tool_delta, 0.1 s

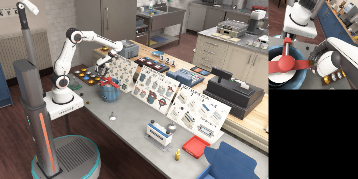R -249 938 1739, 0 100 0, -98 0 -19, 12, tips 13 50 175, 35 82 178, 9 85 176, -14 61 80, -31 60 72. Base. Camera 1133, 2 53 85, 100 -4 0

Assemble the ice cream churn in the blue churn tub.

R499501500500500501488t500499500i500501500m500501500r500500500l501500500 B500500500
